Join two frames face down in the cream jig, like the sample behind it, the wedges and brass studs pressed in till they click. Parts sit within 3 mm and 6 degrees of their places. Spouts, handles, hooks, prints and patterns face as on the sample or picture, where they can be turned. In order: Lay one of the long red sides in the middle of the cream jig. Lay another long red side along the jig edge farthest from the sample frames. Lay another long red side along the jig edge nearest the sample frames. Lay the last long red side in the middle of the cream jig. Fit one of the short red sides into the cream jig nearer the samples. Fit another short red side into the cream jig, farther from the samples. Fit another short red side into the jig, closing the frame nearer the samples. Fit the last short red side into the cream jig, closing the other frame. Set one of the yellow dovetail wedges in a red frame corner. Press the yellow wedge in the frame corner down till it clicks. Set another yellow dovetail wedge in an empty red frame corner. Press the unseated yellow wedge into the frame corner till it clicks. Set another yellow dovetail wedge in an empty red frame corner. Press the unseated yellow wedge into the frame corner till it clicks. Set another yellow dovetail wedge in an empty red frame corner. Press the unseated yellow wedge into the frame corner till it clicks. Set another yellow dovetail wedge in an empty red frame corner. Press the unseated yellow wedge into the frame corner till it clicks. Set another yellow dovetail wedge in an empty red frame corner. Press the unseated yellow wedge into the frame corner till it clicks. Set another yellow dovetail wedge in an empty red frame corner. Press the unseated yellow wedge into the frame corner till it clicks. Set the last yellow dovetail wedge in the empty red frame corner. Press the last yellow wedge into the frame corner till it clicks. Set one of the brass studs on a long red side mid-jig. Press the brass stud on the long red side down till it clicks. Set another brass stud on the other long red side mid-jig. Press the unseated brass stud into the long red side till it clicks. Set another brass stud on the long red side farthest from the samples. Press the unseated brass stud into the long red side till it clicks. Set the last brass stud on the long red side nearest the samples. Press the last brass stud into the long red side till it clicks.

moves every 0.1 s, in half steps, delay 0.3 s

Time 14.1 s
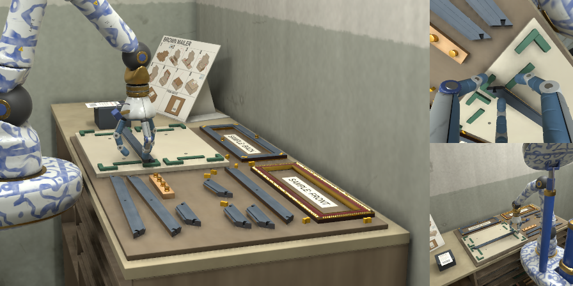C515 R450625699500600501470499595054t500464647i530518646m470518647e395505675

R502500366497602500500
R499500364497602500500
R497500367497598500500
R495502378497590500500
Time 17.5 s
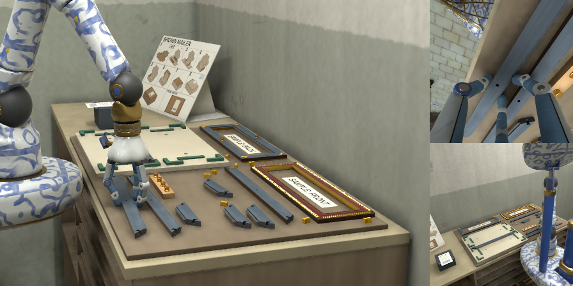C515 R450634637500600500597500525041t500474652i525516651m475516651e403509661

R500476500
R499460502
R499450507
R501454530
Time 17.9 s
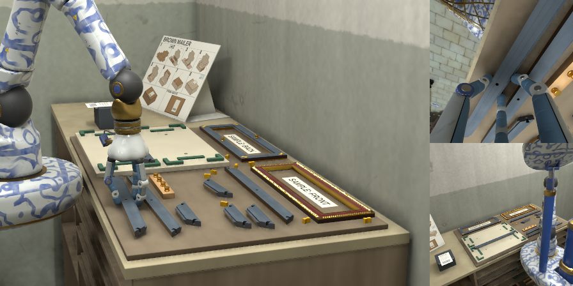C515 R450632637500600500597500525040t500473653i525514652m475514652e401508661

R505464556
R506480589
R504494613502498501500
R498500624
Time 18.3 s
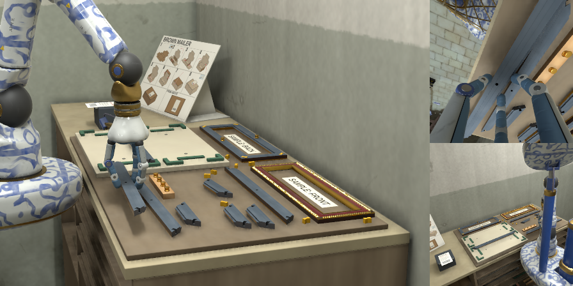C515 R450622644500600500597500525040t500472653i525514652m475514652e394505666

R491500626500498500500
R487500625
R483500624
R477500621503498500500
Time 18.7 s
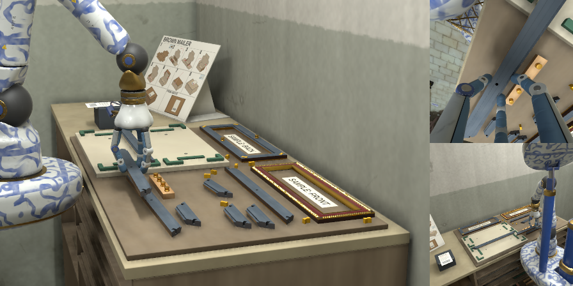C515 R450621669500600499596501526040t500472653i525514652m475514652e390504672

R468500619
R464500618
R459500614
R452500614502498501500
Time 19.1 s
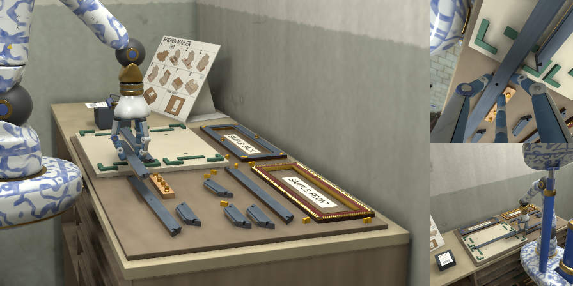C515 R445621696500600499596500527040t500472653i525514652m475514652e388504677

R447500613
R442500610503498500500
R436500608
R431500604
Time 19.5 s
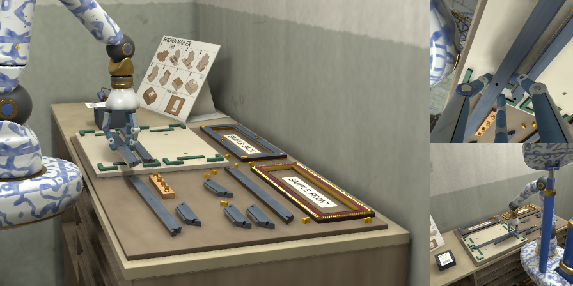C515 R435621720500600498596501528040t500472653i525514652m475514652e389504682

R434502594503498503500
R448506569e523510525
R467510543
R485512521502500501500
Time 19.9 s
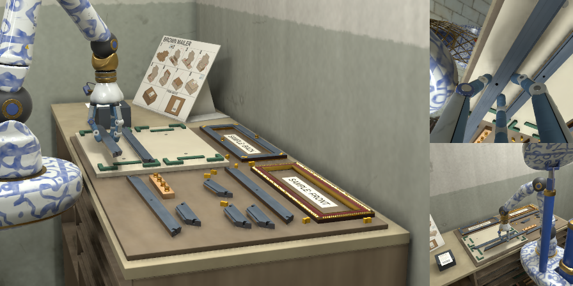C515 R421622742500600499596500529040t500472653i525514652m475514652e392506688

R496512507
R500508500
hold
hold
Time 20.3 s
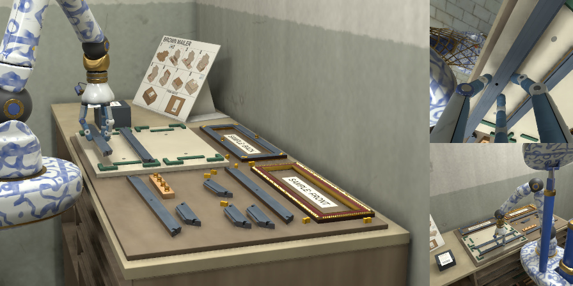C515 R416624748500600499596501529040t500472653i525514652m475514652e395507691

hold
R503508500504500501500
R506516500509500502500
R504514498
R501508498503500503500
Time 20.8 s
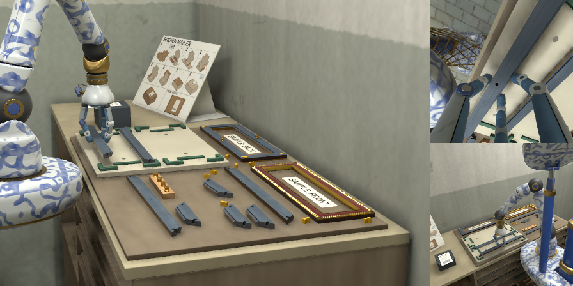C515 R416625748499600500596501529040t500472653i525514652m475514652e396507691

R498504499
R500502497
R500504497498500499500
R500508500497500497500
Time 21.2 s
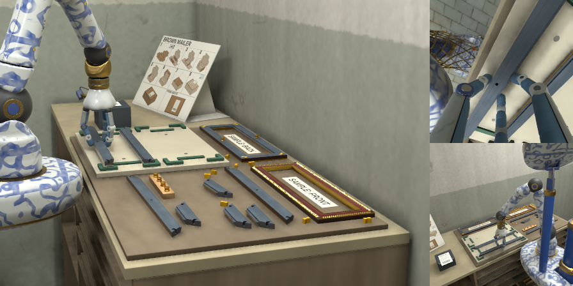C515 R417627748498600504596501529040t500472653i525514652m475514652e397508691

R499510502
R498508499
R498504499
hold
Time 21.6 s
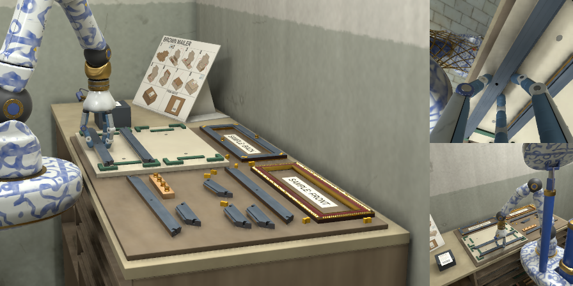C515 R417629748499600503596500529040t500472653i525514652m475514652e398508693

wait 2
Rt500505499i499497500m501497500
Rt500501500i499500500m501500500
Rt500499500i501500500m499500500
Rt500499499i502501499m498501499
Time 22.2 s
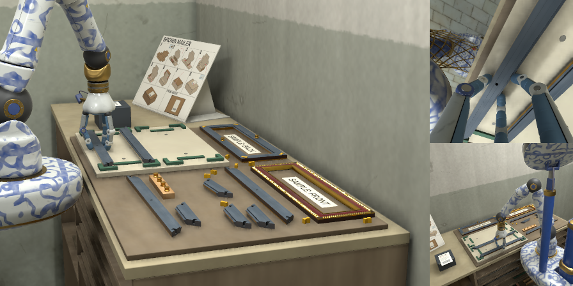C515 R417630748499600502596500529040t500472653i525514652m475514652e398508693

Rt500498499i503501499m497501499
Rt500498499i503501499m497501499
Rt500498497i501500498m498501498
Rt500499496i501501497m498501497
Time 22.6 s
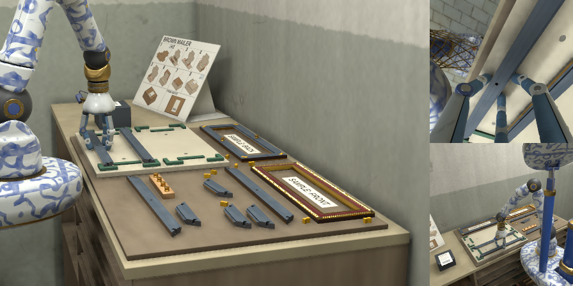C515 R417630748499600502596500529044t500470653i526515652m474515652e398508693

Rt500497495i504502496m495503496
Rt500494497i506504497m493504498
Rt500496498i504502498m496502498
Ri501501499m500500499
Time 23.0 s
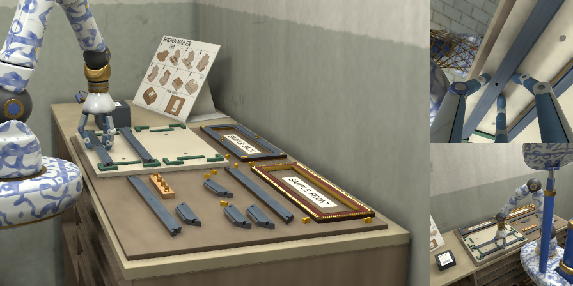C515 R417630748499600502596500529047t500469649i527516649m472516649e398508693

Rt500501500m502499500
Rt500501500m502499500
R500496500
R500486500
R504480495499504502500
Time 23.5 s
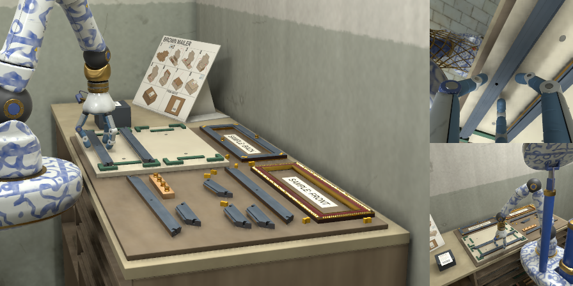C515 R417630748499600502596500529055t500465647i531518647m469518647e398508693

R512478486497512500500i499499500
R531482466500530500500
R555490437499556502500
R573498413499578502500
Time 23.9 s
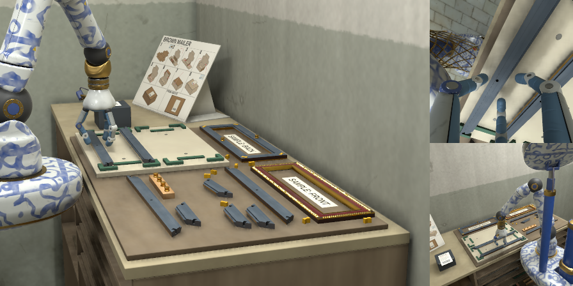C515 R418626747499600502597501525055t500465647i531518647m469518647e396507691

R582500396499592502500
R581500388497598500500
R575500383496600502500
R568500382496600502500
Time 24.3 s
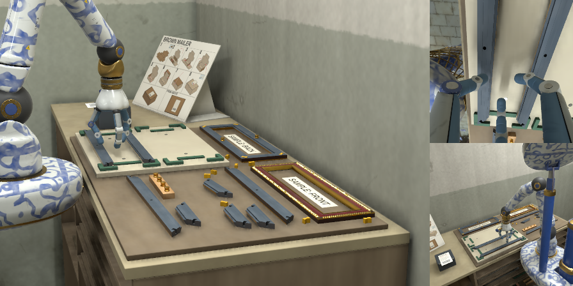C515 R432625729498600502596502472054t500465647i530517647m469518647e393506684

R562498380497600500500
R557498376497600500500
R552500376496600502500
R546502374494600500500
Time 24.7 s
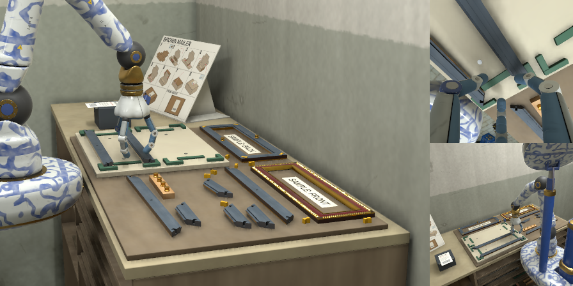C515 R447625703498600502550503414054t500465647i530517647m469518647e394505679

R537500372496598499500
R528500370496600499500
R522500367496600502500
R518500369496596502500
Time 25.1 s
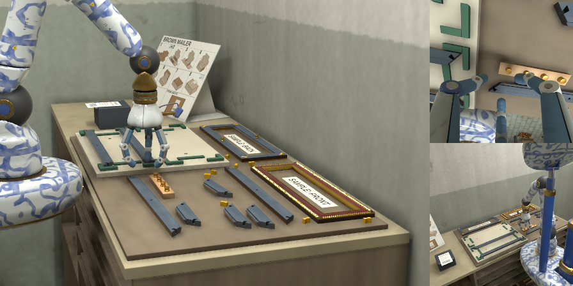C515 R457625676498600502477502403054t500465647i530517647m469518647e398506674

R512500374497592500500
R506506393496578499500
R502514423496554499500e522512477
R501520459497530500500
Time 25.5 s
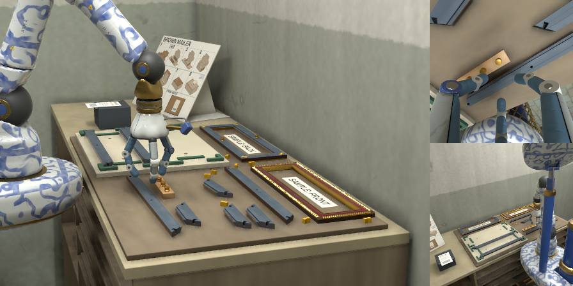C515 R461625648498600502418500443054t500465647i530517647m469518647e404508669

R500520484
R501516498498502499500
hold
hold
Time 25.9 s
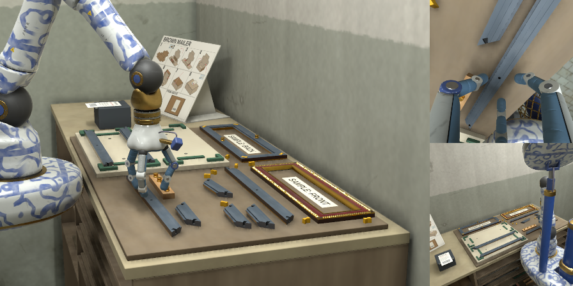C515 R461629637499600501406499467054t500465647i530517647m469518647e409511665

hold
R500512500t500498500i502501500m499501500
R500522500
R500522500497500500500
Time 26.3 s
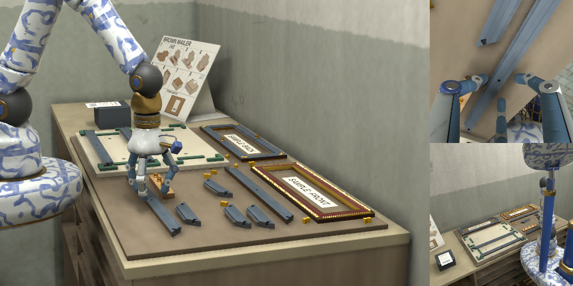C515 R461630637499600501406500467054t500465647i530517647m469518647e409511665

R500514500
R500508500
hold
hold
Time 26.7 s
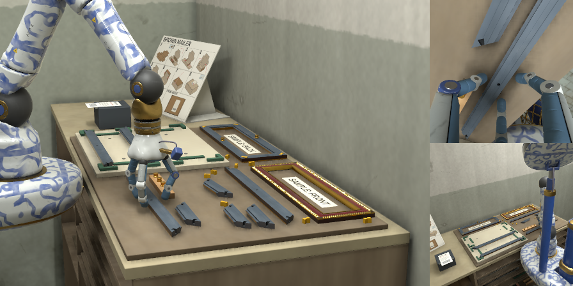C515 R461634637499600499406499467057t500463647i532518647m468518647e412512665

hold
Rt500504502i496498501m503498501
hold
Rt500504502m503498501
Rt500504502i496498501m503498501
Rt500505501m503498501
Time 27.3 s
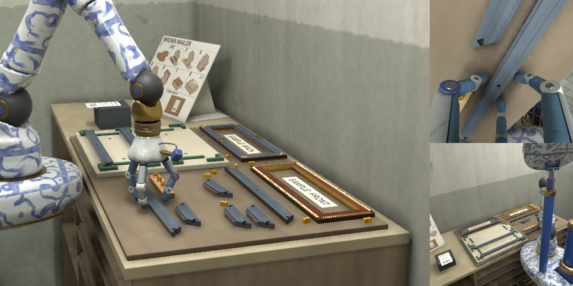C515 R461634637499600499406499467054t500465648i531517647m470518647e412512665

Rt500505501i496498501m503498501
Rt500507500i496498501m504498501
Rt500506500
Rt500507500i497497501m503498501
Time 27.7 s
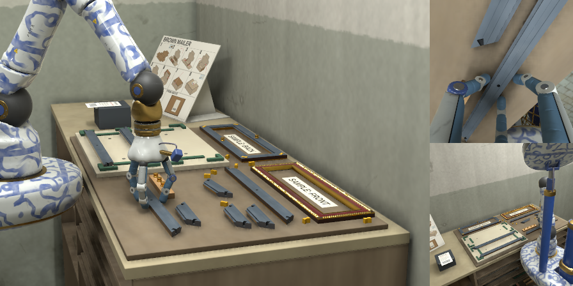C515 R461634637499600499406499467045t500470650i526515648m473516648e412512665

Rt500508500i498496501m503497501
Rt500509499i498495501m502496501
Ri499494501m502494501
R500500500i498492500m502493500
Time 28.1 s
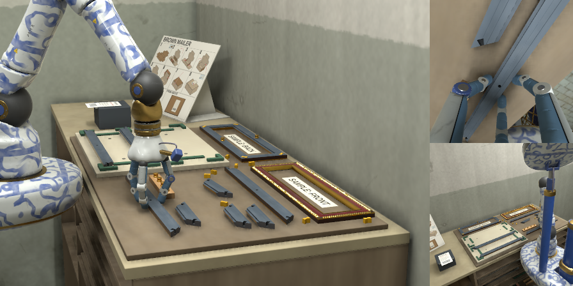C515 R461634637499600499406499467041t500473651i524516650m475516650e412512665

R499490502m502492499
R500476500
R500460500
R502450507500496500500
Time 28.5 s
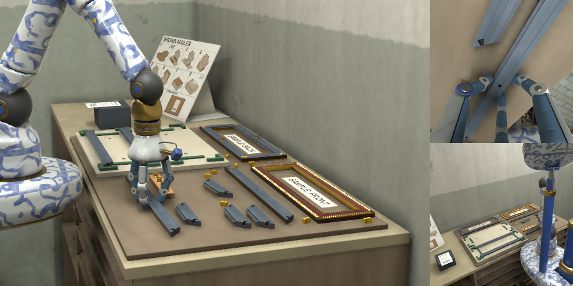C515 R461633637499600499406499467040t500473653i524514652m475515652e411512665

R510454529500480500500
R518464557502462501500
R528482588502444501500
R536494613500426500500
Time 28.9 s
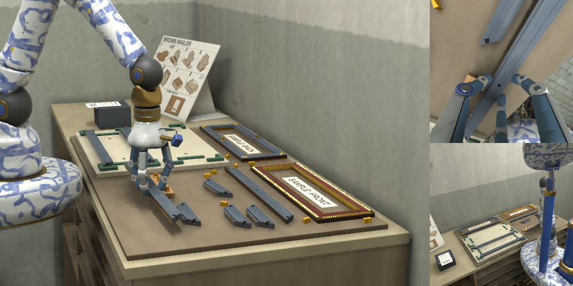C515 R462624640499600499408499461040t500472653i524514652m475514652e405509667

R537500625500418500500
R534500628502418501500
R531500628502416501500
R530500627503416500500
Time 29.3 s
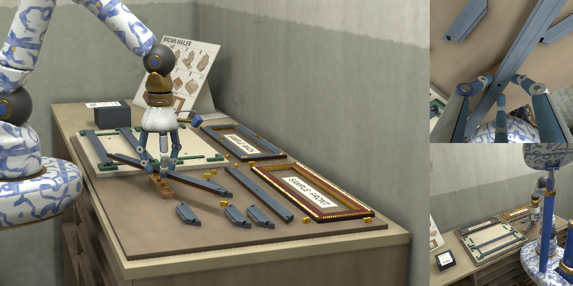C515 R469622662499600499439498421040t500472653i524514652m475514652e405509673

R527500627503416500500
R525500626503416500500
R524500624503416500500e536520522
R521500622503416500500
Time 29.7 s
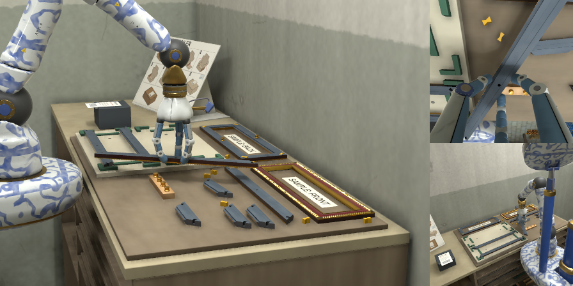C515 R475622690499600499499499400040t500472653i524514652m475514652e411511679

R518500622502416501500
R515500622500416500500
R514500624501416498500
R512500620503418500500
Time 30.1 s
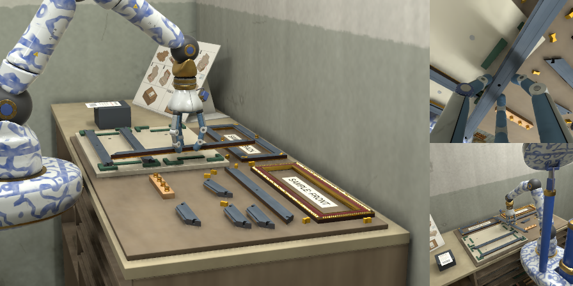C515 R480622717498600499559500419040t500472653i524514652m475514652e419516686

R509500617503418500500
R506500617503418500500
R504498613503420500500
R502500603501426498500
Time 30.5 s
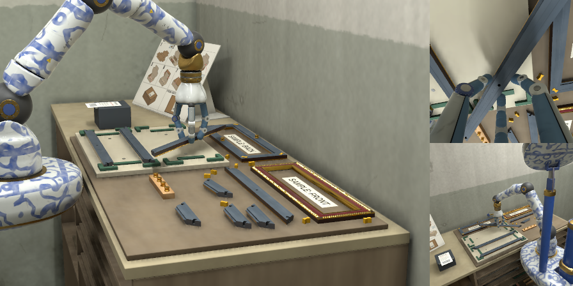C515 R483622744499600498595501470040t500472653i524514652m475514652e428525695

R501504577501444498500
R500508547503466500500
R500510521503484500500e512518507
R499512507
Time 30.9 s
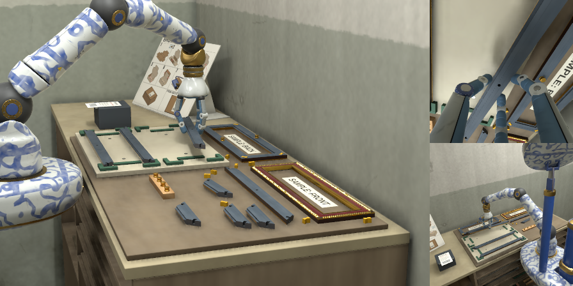C515 R483622765499600499597501523040t500472653i524514652m475514652e433536706

hold
hold
R500498497500500500500
hold
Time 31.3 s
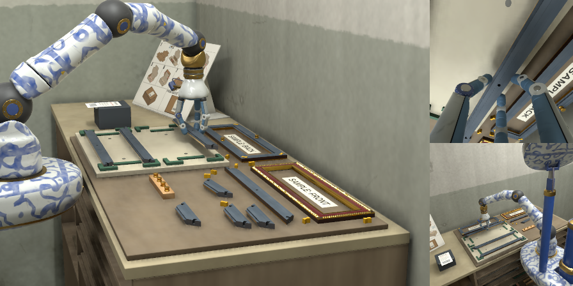C515 R483625768500600500595500530040t500472653i524514652m475514652e435538707

R500500500
R500508500
R502516501
R502514501
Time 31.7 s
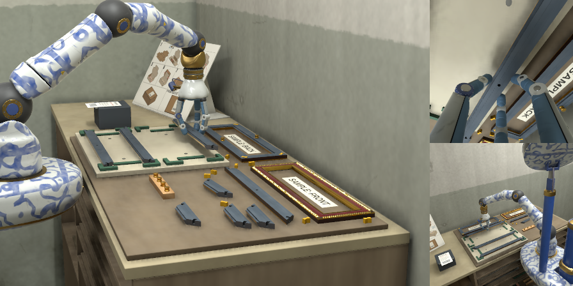C515 R483624768500600500595500530040t500472653i524514652m475514652e435538707

R500508500498500499500
R499504502
hold
R500504503502500501500
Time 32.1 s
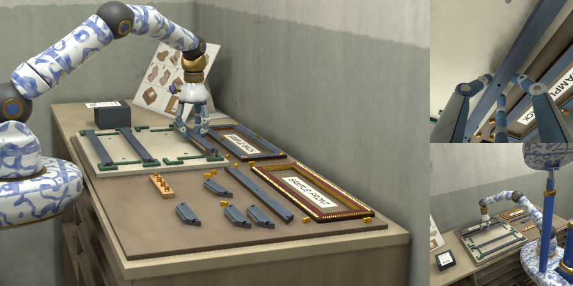C515 R484627768500600499595500530040t500472653i524514652m475514652e435539708

R500506500503500503500
R501510498
R501510498
hold
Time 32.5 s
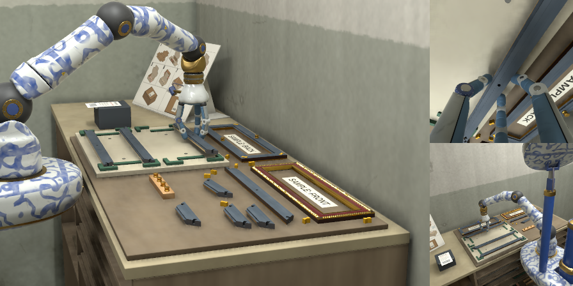C515 R483628769499600500595501530040t500472653i524514652m475514652e436540708

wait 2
Rt500505499i499497500m501497500
Rt500501500i499500500m501500500
Rt500499500i501500500m499500500
Rt500499499i502501499m498501499
Rt500498499i503501499m497501499
Rt500498499i503501499m497501499
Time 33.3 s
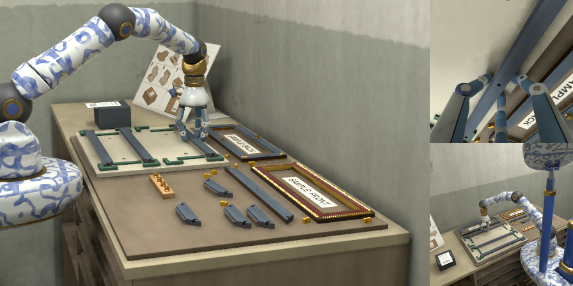C515 R484630769499600500595501530041t500471653i524515652m475515652e436541708

Rt500498497i502500498m498501498
Rt500499496i502501497m498501497
Rt500497496i504502497m495503497
Rt500495497i506503497m493504497
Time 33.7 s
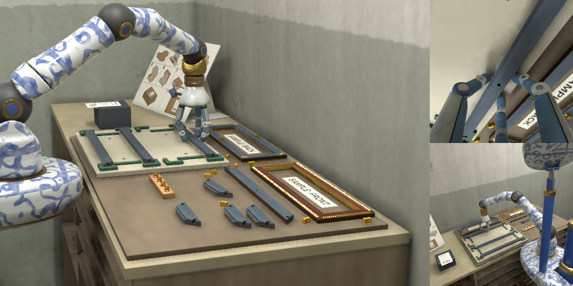C515 R484630769499600500595501530046t500469652i527516651m473516651e436541708

Ri503502498m496502498
Rt500498499m500500499
Rm502499500
Rt500501500i499500500
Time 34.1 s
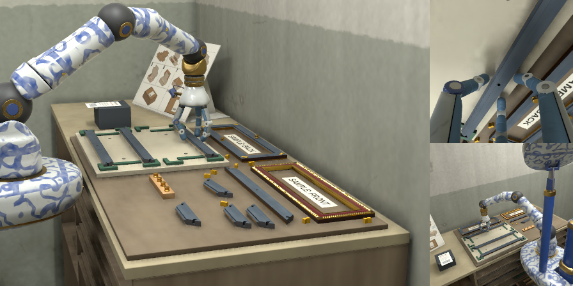C515 R484630769499600500595501530055t500465647i531517647m468518647e436541708

R500496500
R500488500
R502480494
R506478484
R515484460
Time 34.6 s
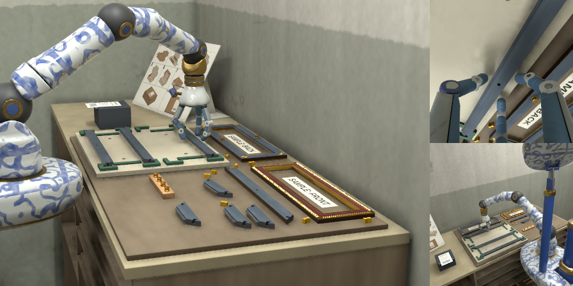C515 R484629769499600500595501530054t500465647i530518647m469518647e436540708

R526492428
R538498402
R545500384
R547500375e509482427
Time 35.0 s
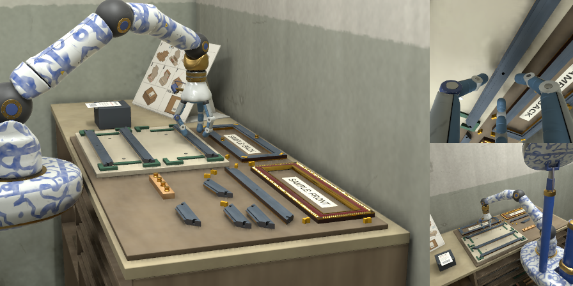C515 R487625760499600500595501530054t500465647i530518647m469518647e436536702

R547498372e508486428
R548498374498500499500e506492434
R547500375
R547500375
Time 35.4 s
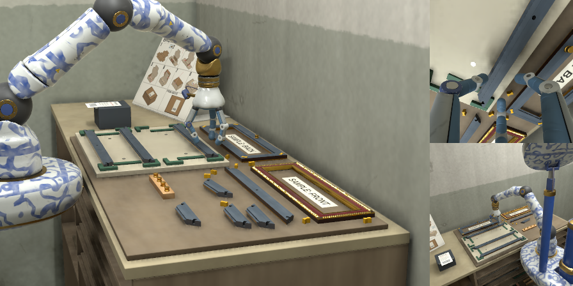C515 R497625734499600501595501530054t500465647i530518647m469518647e437532687

R547498375
R547500375
R547500375
R547500375
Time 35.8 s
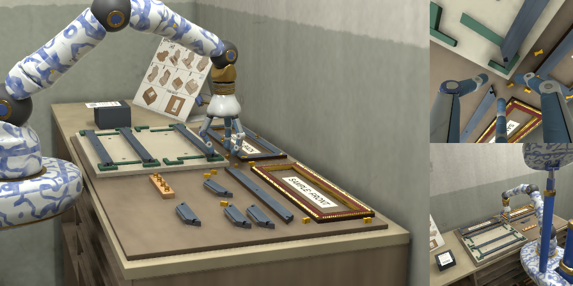C515 R507625706500600501595500530054t500465647i530518647m469518647e439532674

R547500375
R547500378e520538449
R544500383e521544453
R535506402e520542464
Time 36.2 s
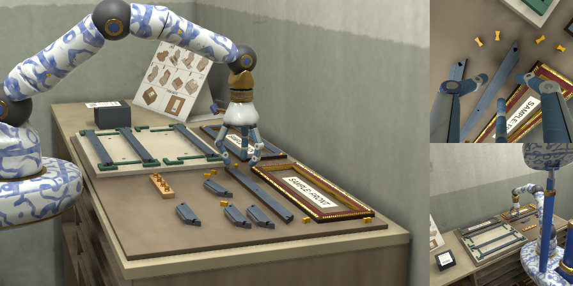C515 R518625679499600501595500530054t500465647i530518647m469518647e442537663

R524516434
R514522465
R506522487
R501516498
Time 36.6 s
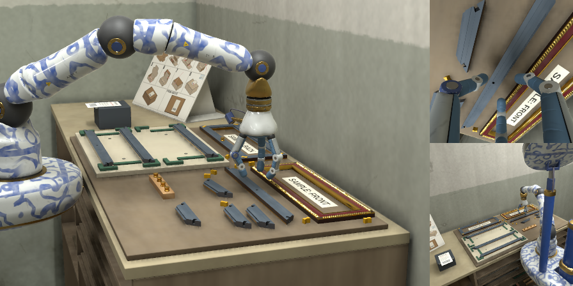C515 R525627658499600501595501530054t500465647i530518647m469518647e446547654

hold
hold
hold
hold
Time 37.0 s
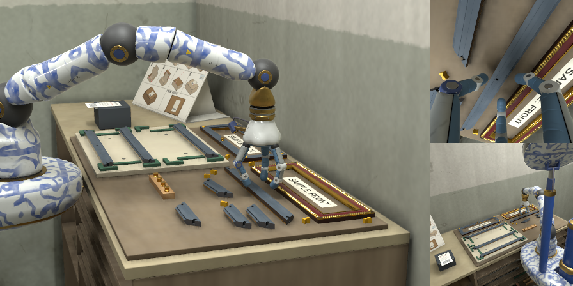C515 R526630656499600500595500530054t500465647i530518647m469518647e447549654

R500512500t500498500i502501500m499501500
R500522500
R500522500
R500514500m499500500
R500506500
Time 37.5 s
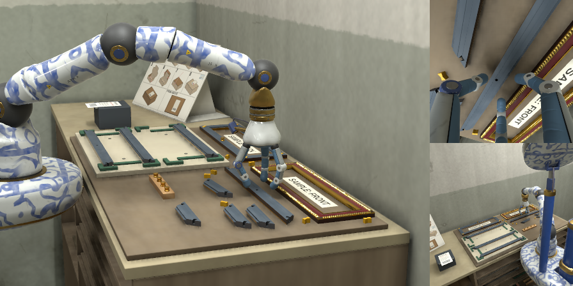C515 R526632656500600500595500530056t500464647i531518647m469518647e447549654

hold
hold
Rt500507500i495497500m505497500
Rt500504502i497498501m504498501
